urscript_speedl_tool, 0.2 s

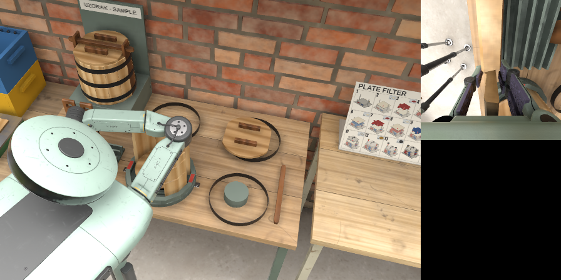R -439 1281 993, -1 100 0, 26 1 97, 33. Base. Camera 1423, 2 75 66, 100 -3 0

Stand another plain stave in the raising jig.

speedl(in_tool([0.000, 0.001, 0.003, 0.00, 0.00, 0.00]), a=5)
rq_move(255)
set_base([0.000, 0.000, 0.00])
